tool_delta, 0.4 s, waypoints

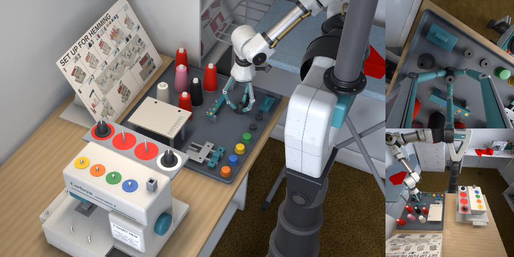R 166 1459 1500, 0 100 0, -46 0 -89, 25, tips 0 -18 200, 16 9 200, -17 10 200. Base. Camera 2243, 0 72 69, 100 0 0

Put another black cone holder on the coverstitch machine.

R501500500500500499482t500511496i486492494m514491494 B500500500
